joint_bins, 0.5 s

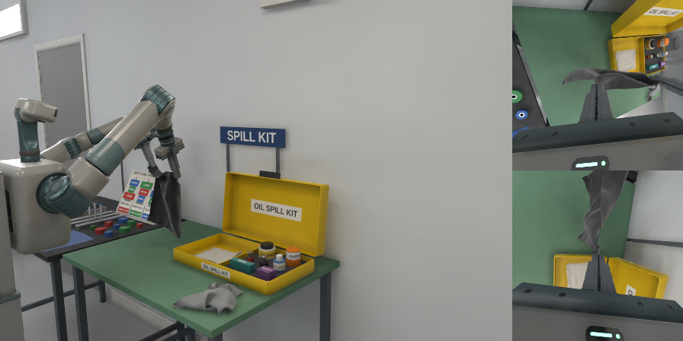R joints 136 11 -128 92 -59 52 -25, 680 1 369, 37 14 -92, 93 -4 37, 2. L joints 102 41 -77 71 113 -93 36, 714 241 388, 8 -47 -88, -2 -89 46, 2. Torso joints 733. Base. Camera -503 -1559 697, 73 66 -16, 67 -74 -1

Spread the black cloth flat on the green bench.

124 110 132 105 113 162 125 1 124 131 132 118 133 130 120 0 128 128 128 128
